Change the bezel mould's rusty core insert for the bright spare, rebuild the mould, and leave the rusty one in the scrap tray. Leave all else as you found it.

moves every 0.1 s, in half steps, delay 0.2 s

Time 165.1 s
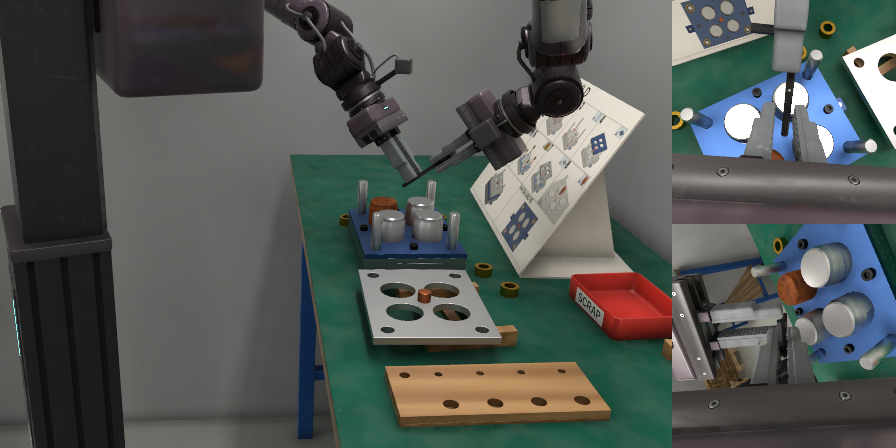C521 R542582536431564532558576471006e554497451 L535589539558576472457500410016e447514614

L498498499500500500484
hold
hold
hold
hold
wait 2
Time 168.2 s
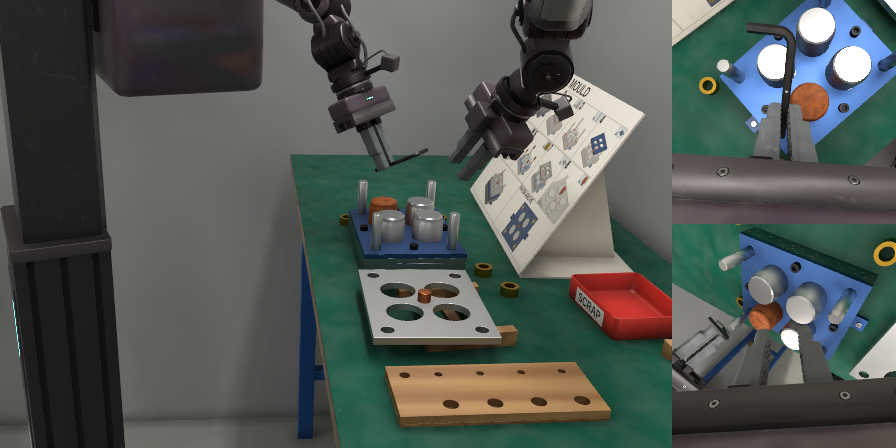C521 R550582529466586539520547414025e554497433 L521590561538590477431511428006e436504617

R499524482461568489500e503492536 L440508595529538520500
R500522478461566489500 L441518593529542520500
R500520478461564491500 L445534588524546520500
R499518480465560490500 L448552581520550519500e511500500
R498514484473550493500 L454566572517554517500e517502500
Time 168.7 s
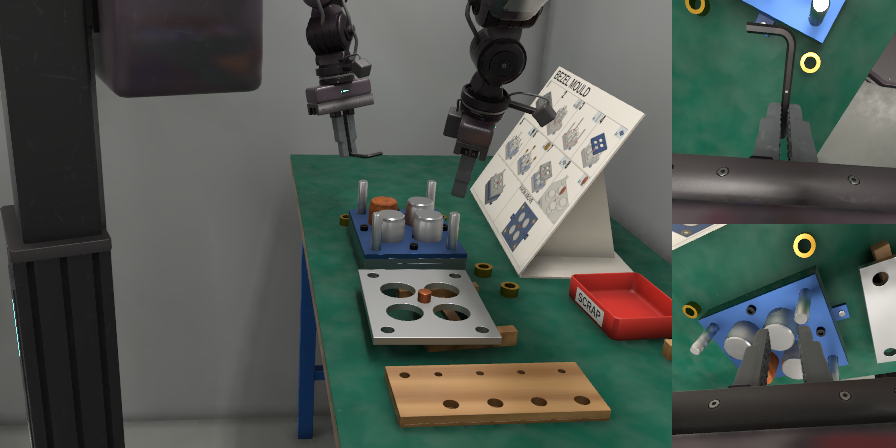C521 R550589524493598516464513408025e554496443 L506595587514599491408510463006e431501618

R497510486481536494500 L464572559514548514500
R496506488486524497500e495496535 L472574543511538511500
R497502490492512499500e497488525 L482562523509524506500
R500500496496504499500e499494513 L491542507
L498522499
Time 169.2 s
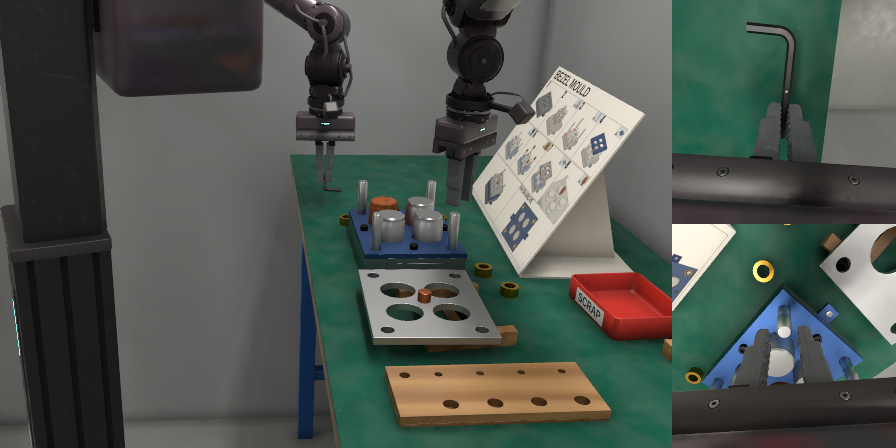C521 R550592522500600500437500422025e554495453 L497614602500600499400500501006e436504617

L499510497500500500500
L501498498
hold
hold
hold
hold
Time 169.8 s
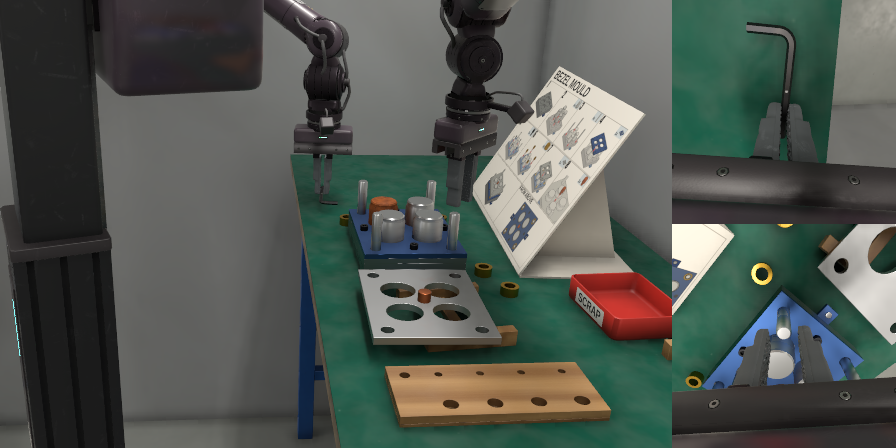C521 R550592522500600499437500422025e553495454 L497617602500600500400500502006e437505617

L499496497
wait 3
R498496506501490503500 L499504497
R497494518502478505500 L500512496
R497492540501456507500 L500516496
R494490558503436510500 L499514497500500500519
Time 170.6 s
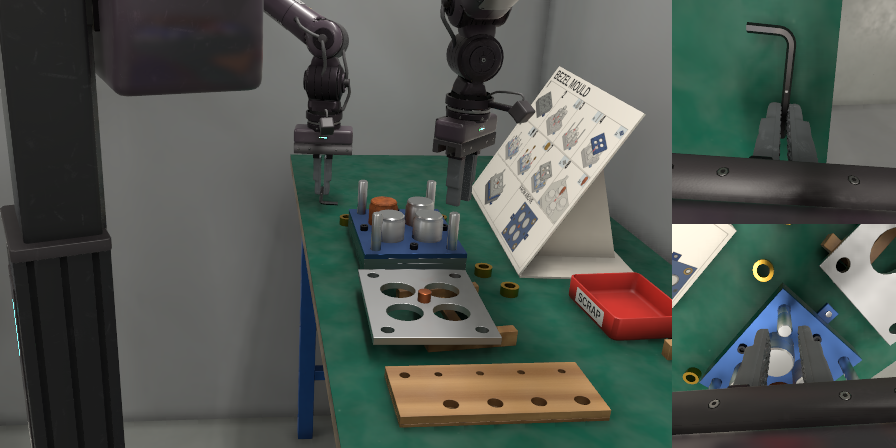C521 R550591524498600500443499418025e553495455 L497618602500600500400500502006e438506617

R494488569504426510500 L498508499
R495494567504426510500 L499498497
R495524550505442509500 L499484497
R497556529504462506500 L499470497
R498576510501482503500 L500464496
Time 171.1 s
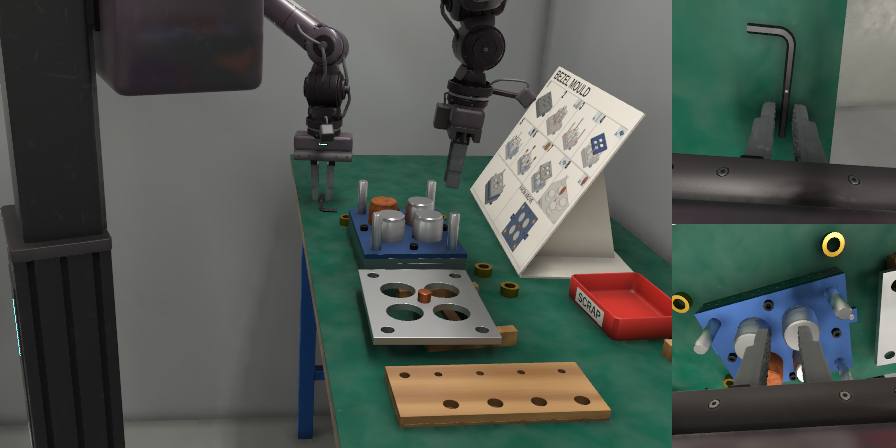C521 R549592541489599499502499400025e548494473 L497619602500600500400500502025e438506617

R498578499500494500500e482544529 L501462496
R499562497e485534522 L501462498
R499538497 L499456497
R499518497 L497434497
L499412493500498500500
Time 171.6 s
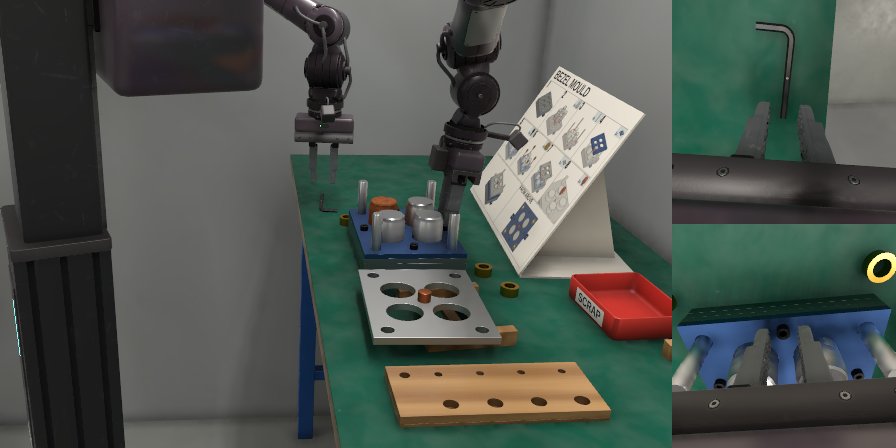C521 R549610543488599498510499401025e544504480 L498609602501600500400501502025e434503617

L504408478500486500500e493472501
Re497500507 L510420459498470499500e506476500
L520450433497450497500e525488497
L528478410497432497500e546500499
L529494400494424498500e559506498
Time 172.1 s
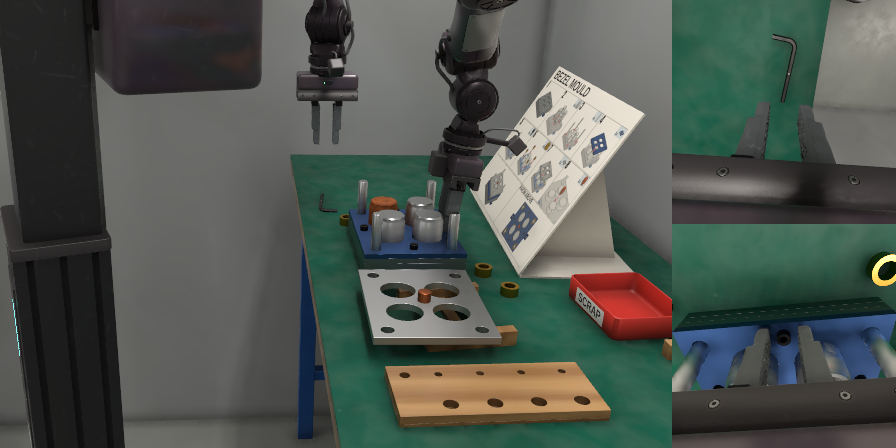C521 R549610543488599498510499401025e544504480 L500589593503600499402502480025e432497618

L529498395495420496500e568510493
L529498395495420496500e574512489
L529498395495420496500e585502482
L528500397495420496500e592496474
L530498398496420494500e598492464
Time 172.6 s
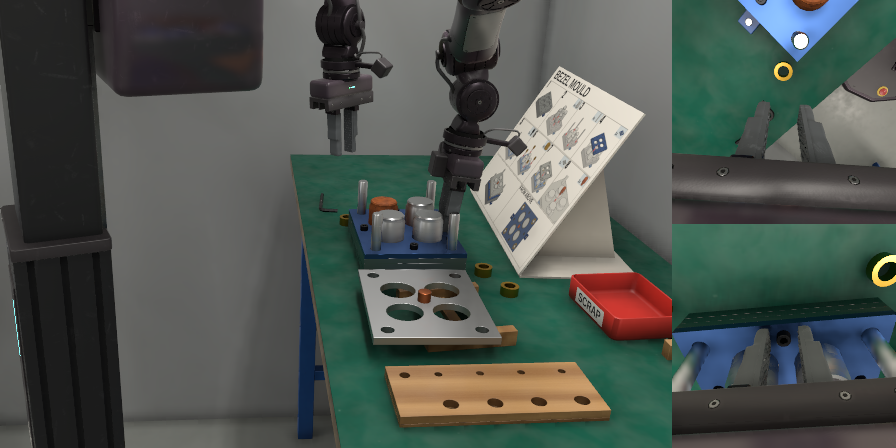C521 R549610543488599498510499401025e544504480 L508588566507600498441503419025e451499615

L529500400496422494500e600494454
L526510407495428496500e591506450
L519540432495446496500e565530457
L510570459497466497500e539550468
L503580482498484499500e519552480
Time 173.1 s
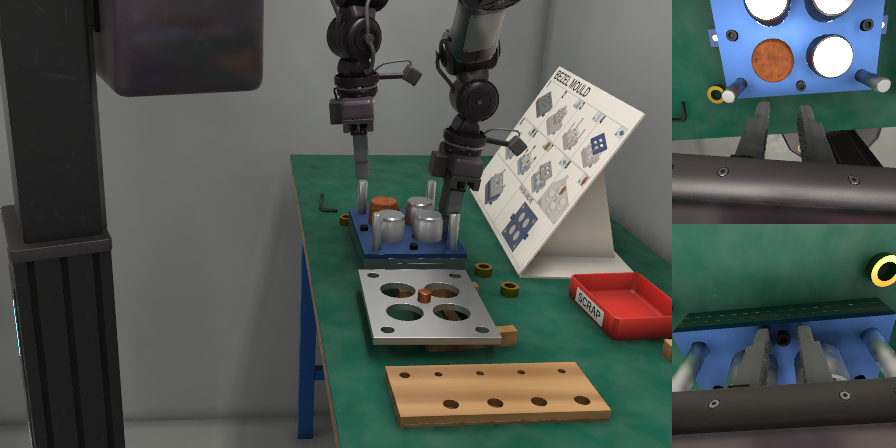C521 R549610543488599498510500401025e544504480 L515592541512599501503501400025e475500602

L500574494e502552490
L497558501
L497536501
L498516499
hold
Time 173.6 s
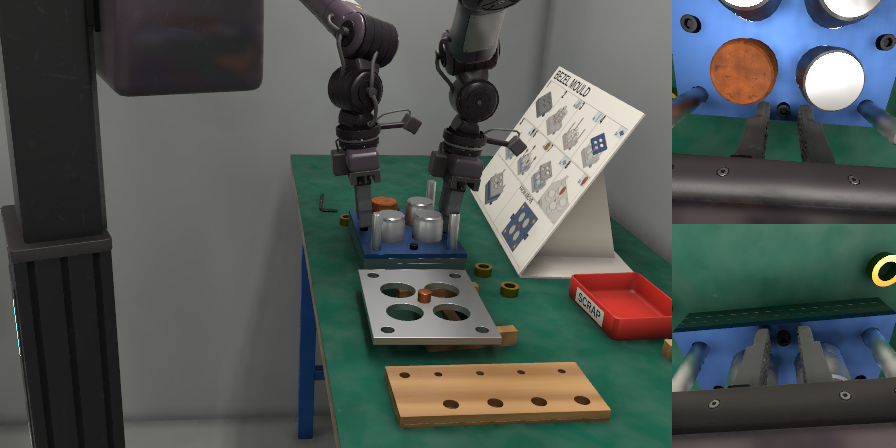C521 R549610543488599498510499401025e544504480 L515609539512599501510500400025e477512599

hold
hold
R511500504500500500491 L484500491500500500491
R523500507 L472502489
R513500490 L484502507
R492498471 L505498526
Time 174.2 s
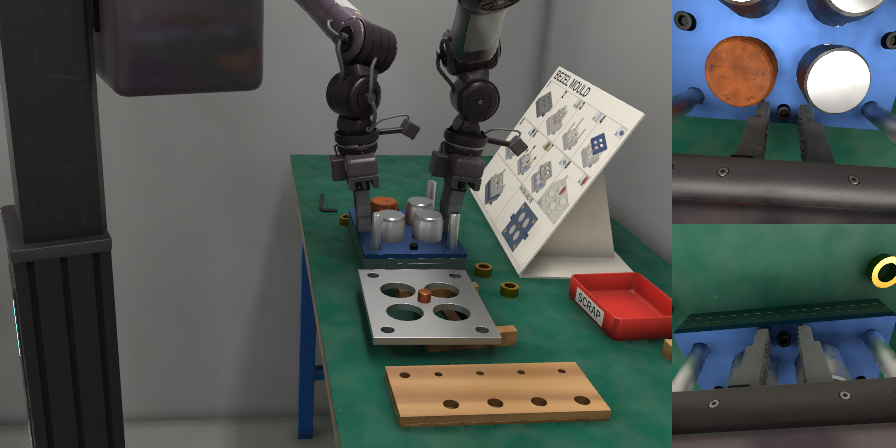C521 R551610543488599498510499401025e543504482 L513610538512599501510500400025e477513600

R475498471 L523498524
R464500477 L534498518
R470502490 L532498506
R483504506 L516500491
R504504517 L494500478
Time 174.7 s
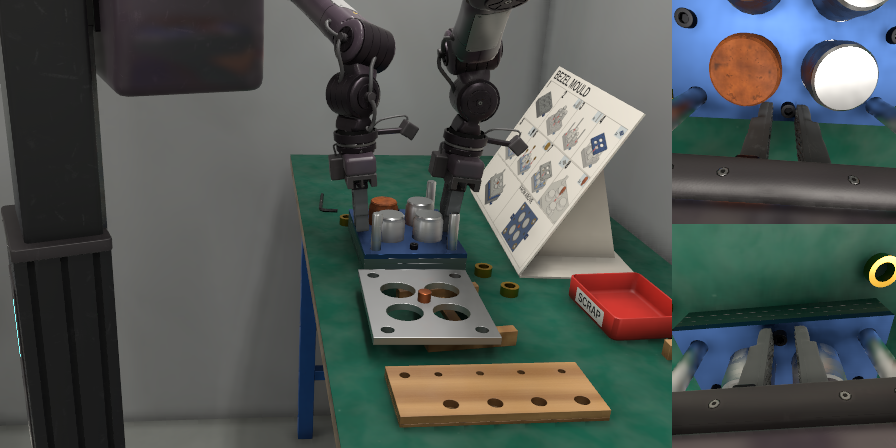C521 R548610542489599501510502401018e545504478 L516610540512599498509497400019e476512600

R521502523 L476500473e513502488
R526498515 L468500478
R527498507 L470500488
R514498491 L485500505
R496498473 L502500522
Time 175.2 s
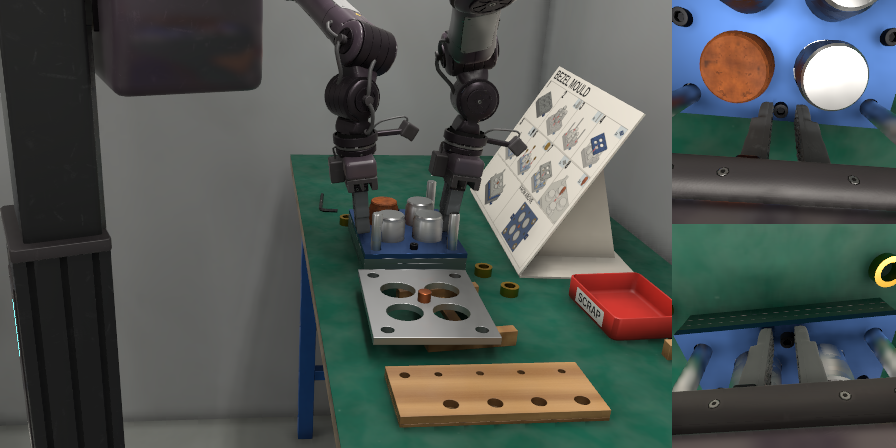C521 R551611544488599497510498401017e542505483 L513610538513599503510501401018e478513599

R478498470 L518498525
R462498476 L533498520
R460498488497498503500 L533498509
R482500501 L516498493
R502500516 L497498481
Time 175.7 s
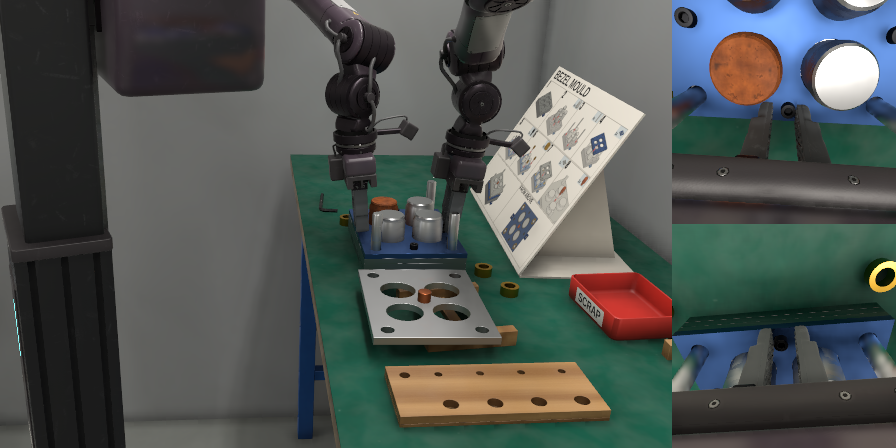C521 R547610542488599501510502401018e545504477 L517610540512599499509497400019e476512600

R516500524 L481500473
R527498517 L470500477e507500494
R526498510 L467500485
R516496493 L480500501
R499498476 L495500517
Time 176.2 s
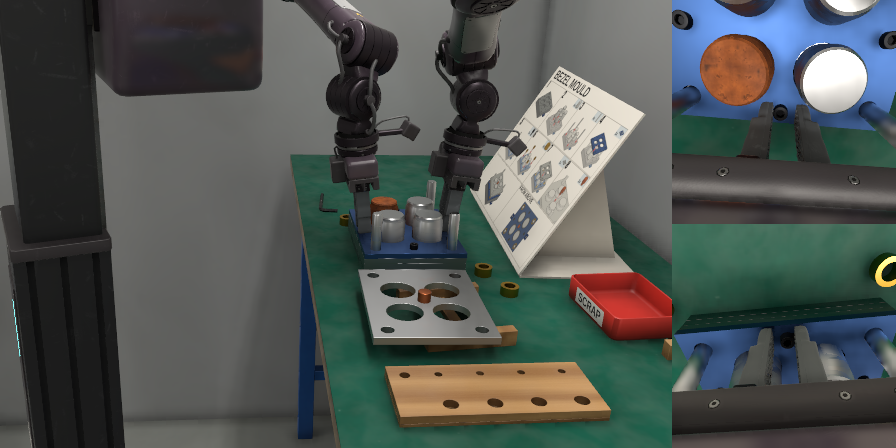C521 R551611544488599497510498401018e542505482 L514610538513599503510502401019e478512599

R480498468 L514500523
R467498476 L530498521
R463498485 L532498511
R481500499 L517498496
R499500513 L498498484
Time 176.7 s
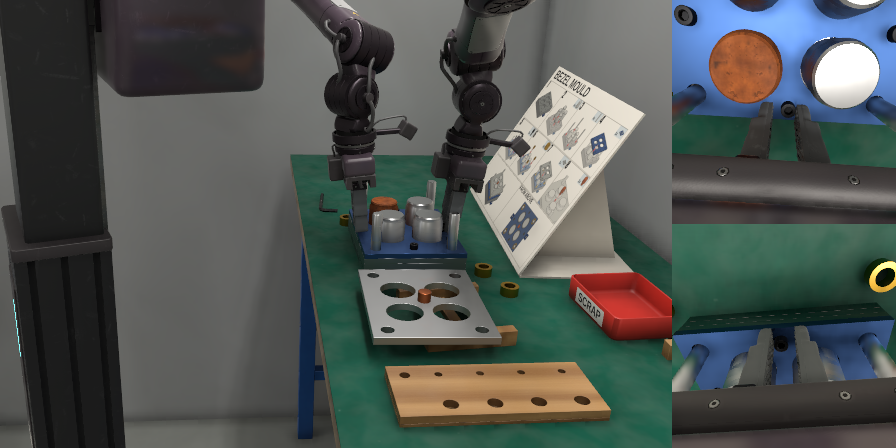C521 R548610542488599501510502401019e545504477 L516610540512599499509498400019e476512600

R512500524 L483500472
R525500519 L471500475
R529496514 L466500482
R527498498 L477500497
R504498480 L494500515e483488517
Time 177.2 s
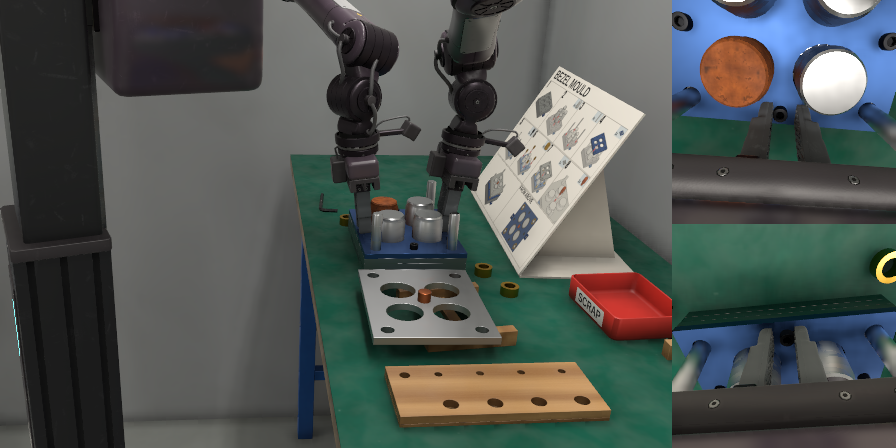C521 R550611543488599497510498401018e542506482 L514610538513599503510502401019e478513599

R484498470 L514498525
R469496475 L529498520
R464500481 L536498512
R479502494 L523498501
R496502511 L503498486
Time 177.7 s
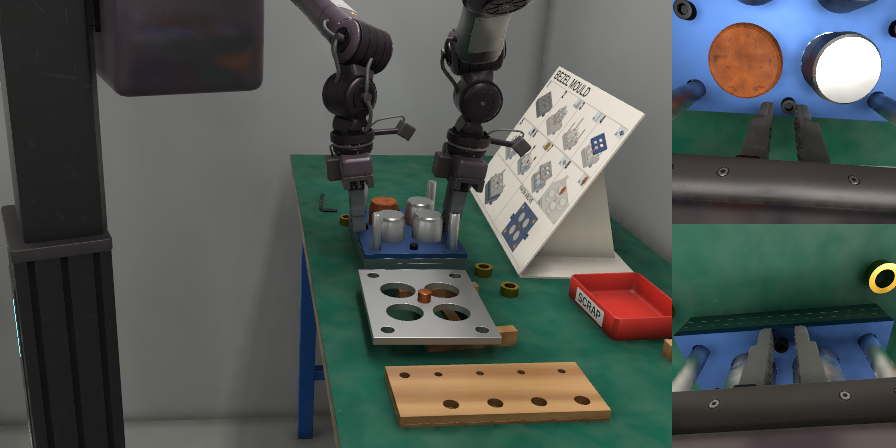C521 R548610542488599501510502401019e545505477 L515610540512599499509498400019e476512600

R508502523 L488500471
R523498522 L474500474
R534496518 L463500479
R530498501 L473500493
R510498485 L489500511
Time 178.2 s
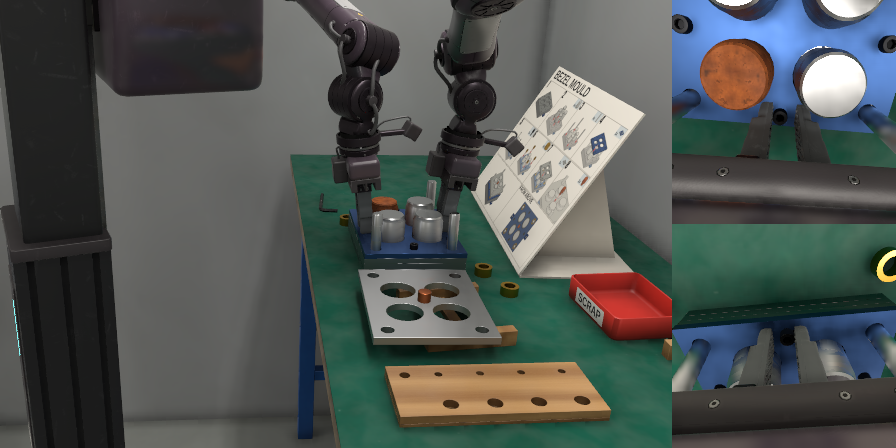C521 R550611544487599496510498401019e542506483 L514610538513599503510502401019e478513598

R486498471 L512500524
R472496474 L527496519
R463498481 L535496514
R473498487 L525498508e518490488
R495500496e490498520 L504498500e513496490
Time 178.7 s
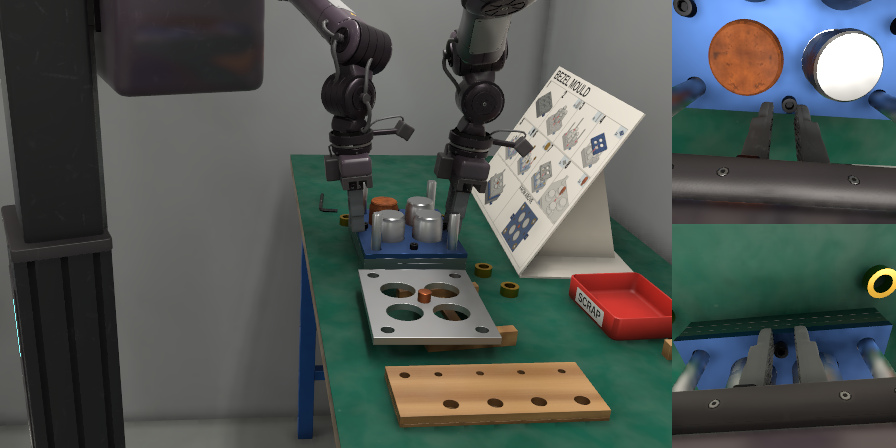C521 R549610542489599501510502401019e545505477 L515610540512599499509498400019e476513600

R508500501 L491498494e507502492
R510498502 L487500495
R503498499
hold
L499498497
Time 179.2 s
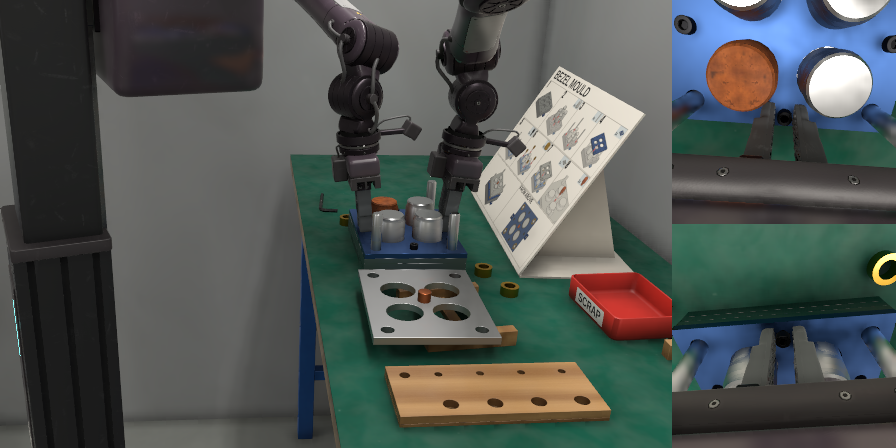C521 R549610543488599499510500401016e544505479 L515610539512599501510500400016e477512599

R501500498 L497498497
R513500505 L485498490
R523498507 L473498487
R513498490 L481500503
R496498473 L496500520
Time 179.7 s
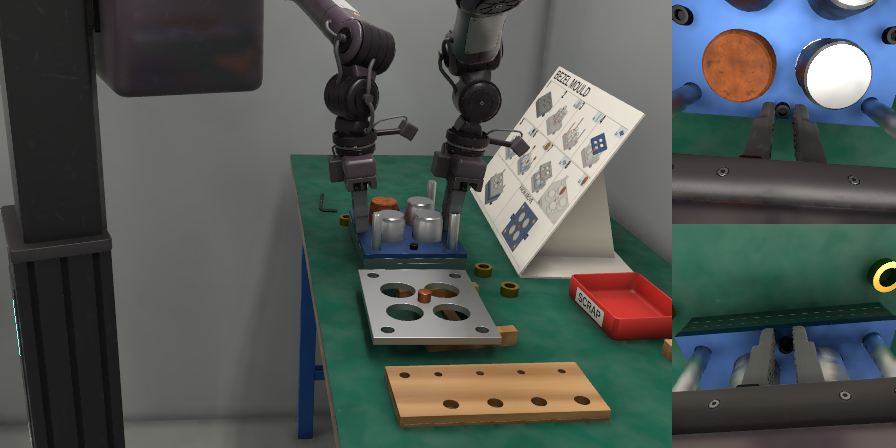C521 R552611543488599498510499401016e543505481 L513610538512599501510500400017e477513600

R477498471 L517498522
R462498476 L529498518
R462498487 L535498514
R484500502 L521498506
R500500515 L504498500
